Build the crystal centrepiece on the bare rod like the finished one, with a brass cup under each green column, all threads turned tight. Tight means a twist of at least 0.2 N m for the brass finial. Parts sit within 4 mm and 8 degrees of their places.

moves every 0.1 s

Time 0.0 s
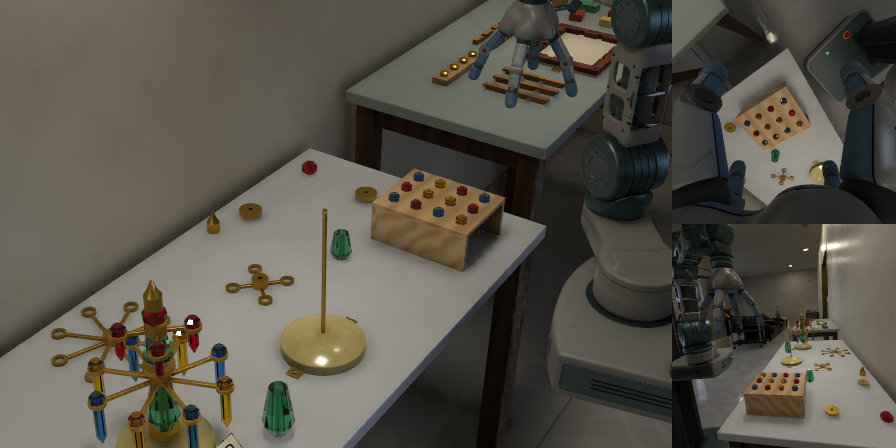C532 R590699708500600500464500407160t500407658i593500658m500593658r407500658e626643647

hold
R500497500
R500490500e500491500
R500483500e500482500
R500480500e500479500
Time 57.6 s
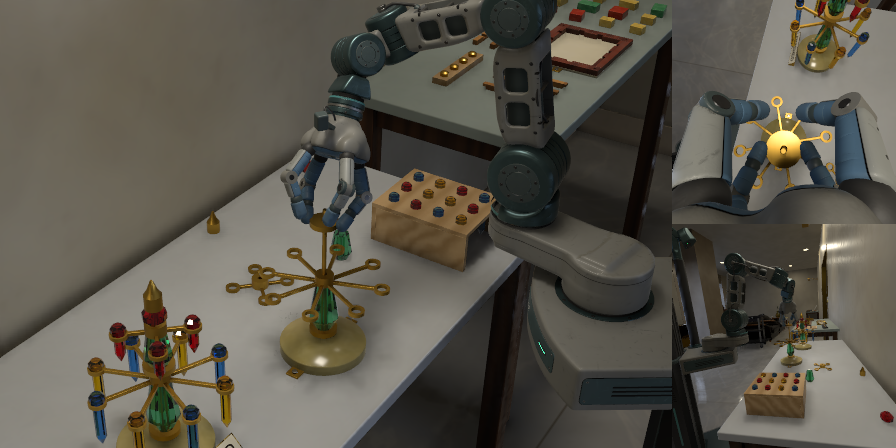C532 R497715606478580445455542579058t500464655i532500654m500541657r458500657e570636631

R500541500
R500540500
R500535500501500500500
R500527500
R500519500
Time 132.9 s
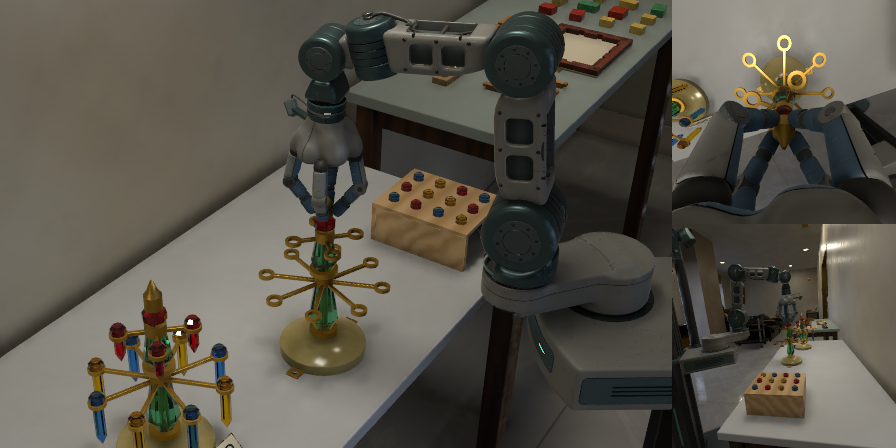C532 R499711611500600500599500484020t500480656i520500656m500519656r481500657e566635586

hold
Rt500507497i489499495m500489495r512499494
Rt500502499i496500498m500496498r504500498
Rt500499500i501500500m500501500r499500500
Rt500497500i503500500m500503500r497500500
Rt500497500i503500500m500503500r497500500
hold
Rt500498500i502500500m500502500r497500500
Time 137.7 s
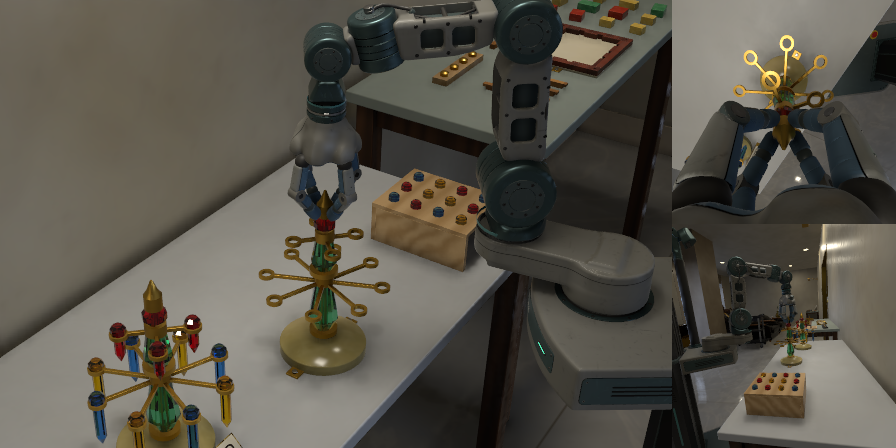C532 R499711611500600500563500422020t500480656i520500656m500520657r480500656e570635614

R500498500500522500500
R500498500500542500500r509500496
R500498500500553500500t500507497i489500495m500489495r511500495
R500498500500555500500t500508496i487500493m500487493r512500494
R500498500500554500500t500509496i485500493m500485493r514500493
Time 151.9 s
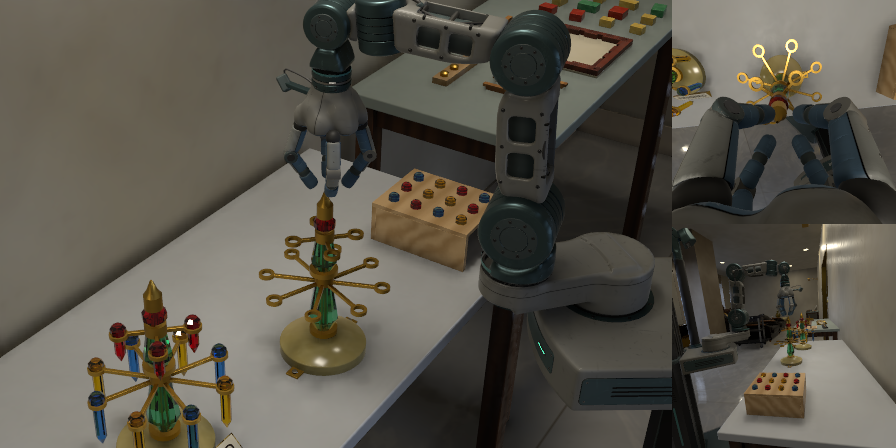C532 R501698613500600500600500509037t500472657i528500657m500528658r472500657e569635587

R529498530500498500500t500503499i494500498m500494498r506500498
R533507535t500503500i497500500m500497500r503500500
R534514536500498500500t500505498i493500497m500493497r507500497
R533518536500498500500t500501501i501500501m500501501r499500501
R533521535500498499500t500503499i494500498m500494498r505500498
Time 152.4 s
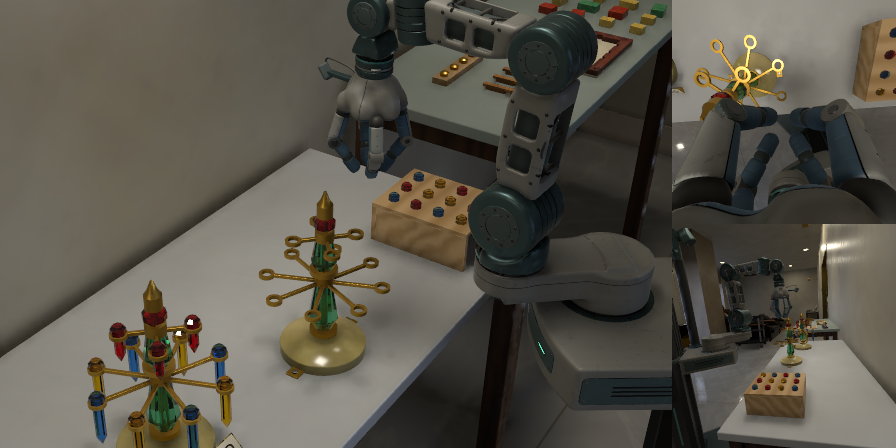C532 R516701629499600500599501512027t500476656i523500656m500523656r477500656e576635588

R532523534501498499500t500498501i503500501m500503501r497500501
R531525533501497500500i502500501m500502501r498500501
R530526532t500498501r497500502
R529528532500498499500i502500501m500502501
R529529532501498499500
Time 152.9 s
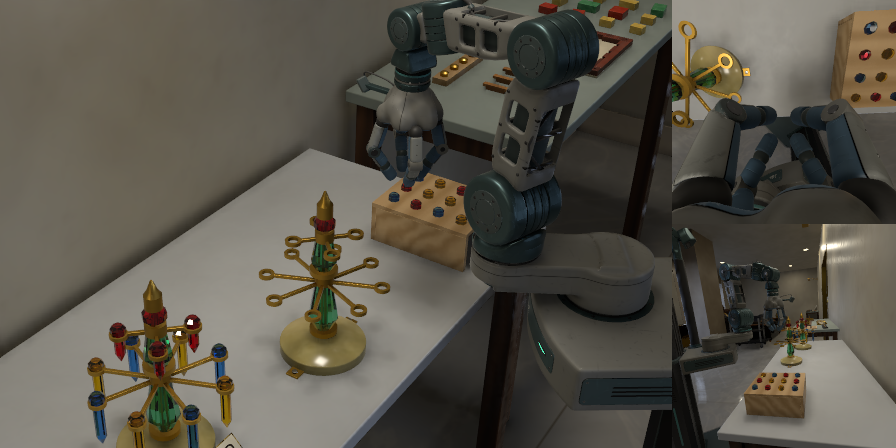C532 R535716649500600499599501517031t500475657i524500657m500524657r475500657e576635593

R529529532501498500500
R529529531501498500500
R528530531500498500500
R528531530500498500500
R528532531
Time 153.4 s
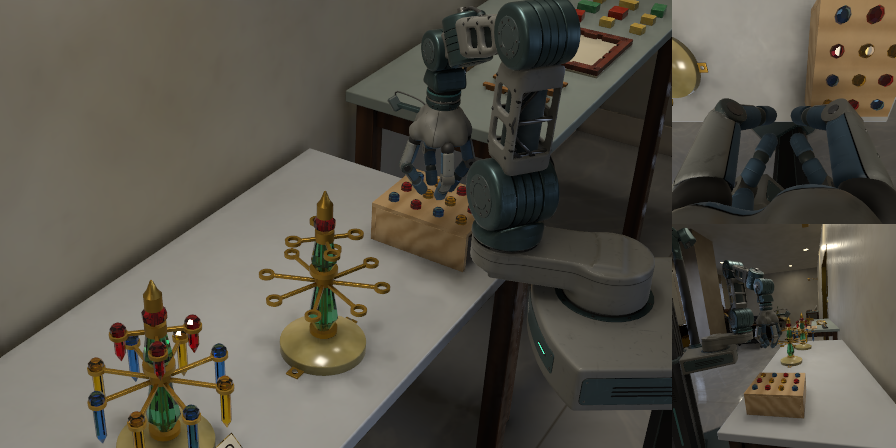C532 R548731665500600499598501520031t500475657i525500657m500525657r475500658e573635607

R527531530
R525528528
R523525525
R518519518
R511512512
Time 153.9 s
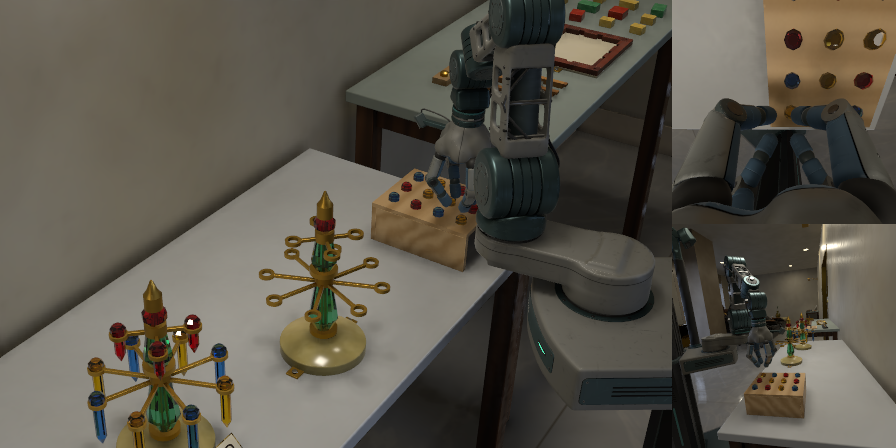C532 R563747680499600499598501521031t500475657i525500657m500525657r475500658e572636626

R505505506
hold
hold
hold
R500506499
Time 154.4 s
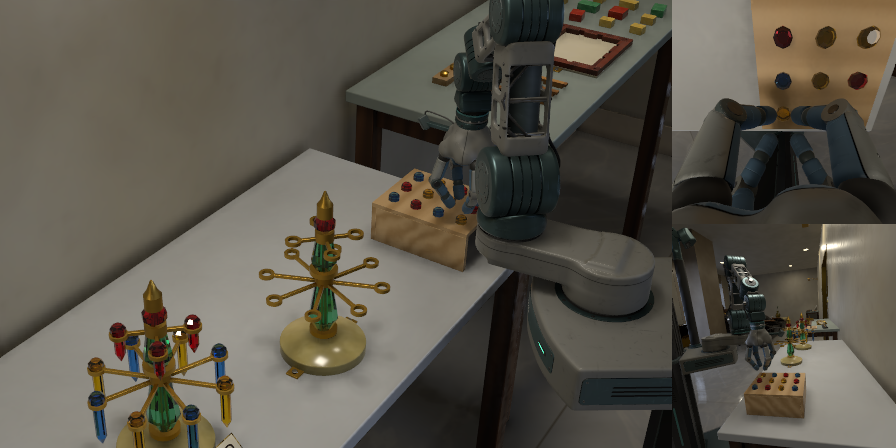C532 R564749682499600500598501521031t500475657i525500657m500525657r475500658e573636629

R500512499
R499516499
R499517500t500505500i495500500m500495500r505500500
R500515500
R500512500t500505500m500495500r505500500
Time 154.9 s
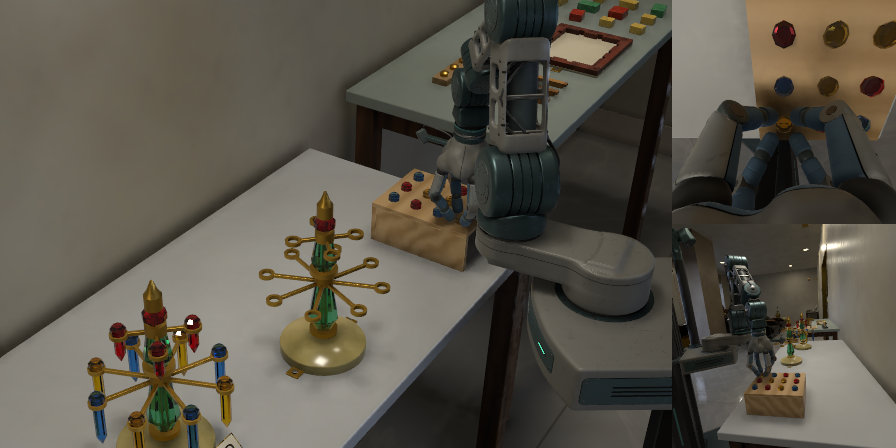C532 R564756682500600500598500521025t500478657i522500657m500522657r478500658e572637635

R500507500t500505500i495500500m500495500r505500500
Rt500505500i495500500m500495500r505500500
Rt500500499i495500500m500501500r501500500
Rt500503498i496500498m500496498r504500498
Rt500506496i492500495m500491495r509500495
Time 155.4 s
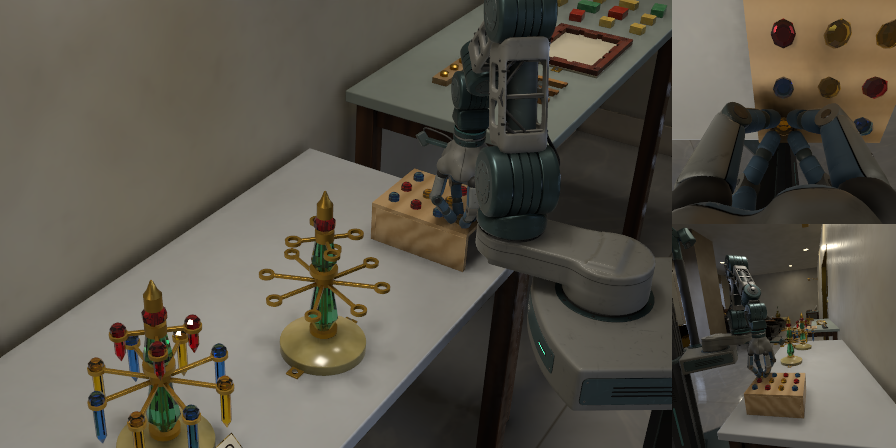C532 R564757682500600500598500521019t500481657i518500658m500519657r480500658e571638635

Rm500490495r510500495
Rt500505498i492500496
hold
R500501500
R500491500
R500477500
R500461499
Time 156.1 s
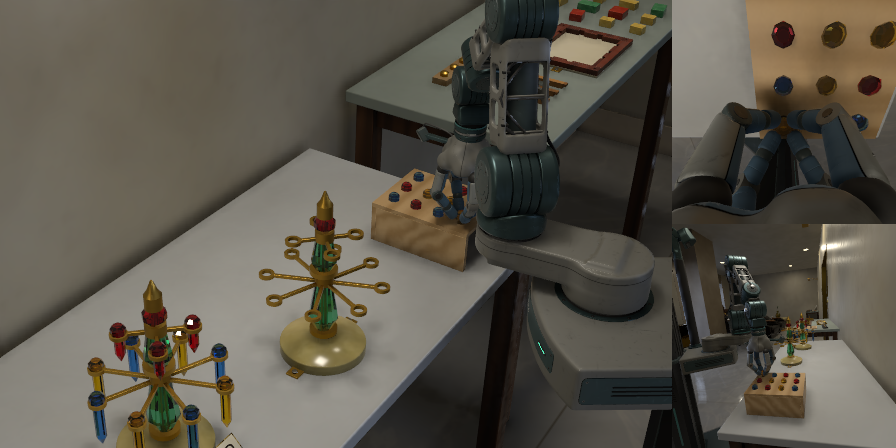C532 R564755682500600500598500521018t500482657i518500657m500518657r481500657e572637632

R500452499
R500452499500499500500
R501456496500497499500
R502462484500494499500
R503466470499490500500
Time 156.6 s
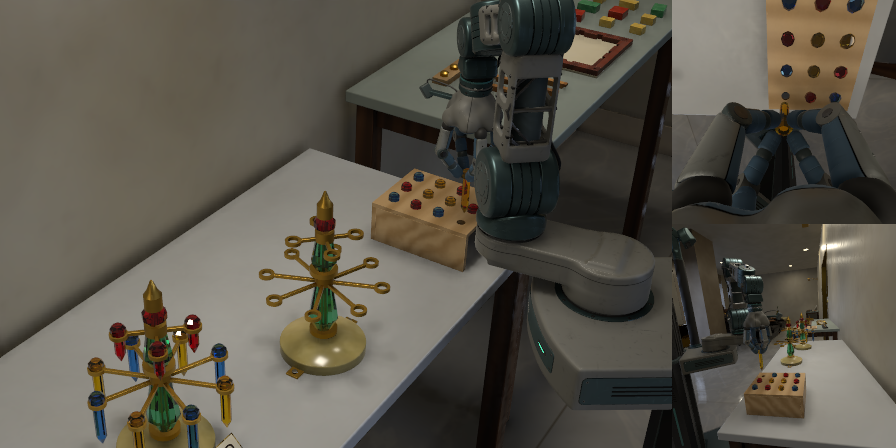C532 R564731680500600501597500524017t500482657i518500657m500518657r481500657e575635613

R504469460499487500500
R502473454499486500500e508511446
R499477451499484499500
R496479450499483499500
R492482449499483500500
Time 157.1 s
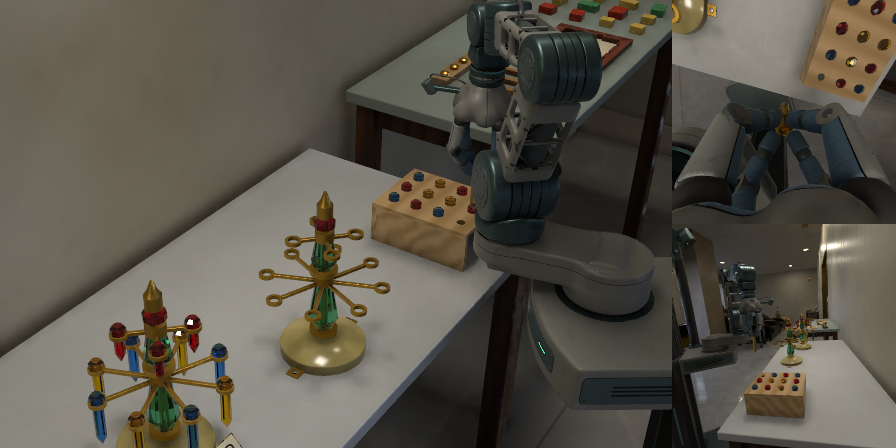C532 R565715655500600501586500551017t500482657i518500657m500518657r481500657e579641584

R490484449499482500500
R486487449498482499500e517514460
R482489450498482499500e516505465
R478491451499481500500e514499469
R475493453499481500500e518493475
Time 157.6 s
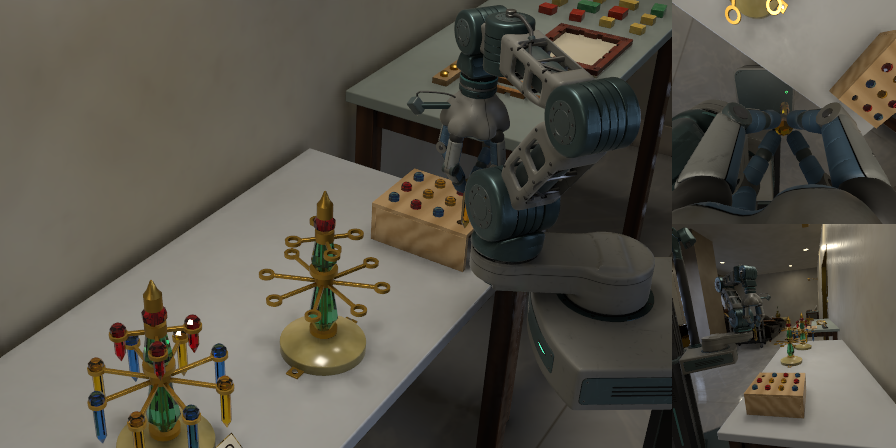C532 R557709628500600501565500576017t500482657i518500657m500518657r481500657e587647562

R471496456499481500500e522490487
R468499458499481500500e524491500
R464501461499481500500e519489511
R461503463500481500500e508486518
R458505466500482501500
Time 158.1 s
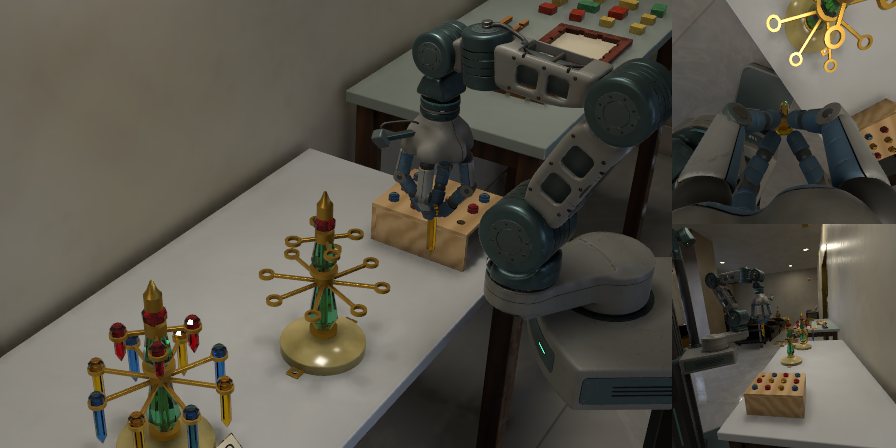C532 R539708606501600501534499594017t500482657i518500657m500518657r481500657e598641565

R456507469499482501500
R454509474499483501500
R452512477499483501500
R451513480499484501500
R450514483499485501500
